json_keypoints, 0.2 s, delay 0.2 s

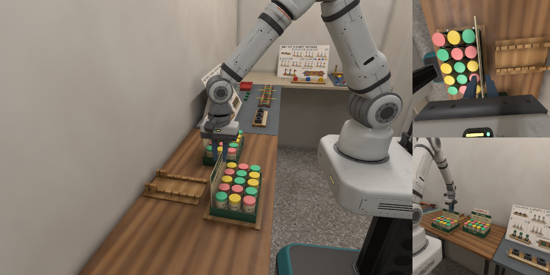R 524 120 148, 0 0 -100, 99 -11 0, 20. Base. Camera 441 801 569, 16 -88 -45, -99 -16 -4
{"arm": {"points": [524.4, 119.2, 267.7, 504.3, 121.9, 147.7, 543.9, 117.5, 147.6]}, "base": [0.0, 0.0, 0.000]}

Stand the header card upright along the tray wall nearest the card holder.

{"arm": {"points": [524.5, 119.2, 277.7, 504.0, 121.9, 157.8, 544.1, 117.6, 157.6]}, "base": [0.2, 0.0, 0.000]}
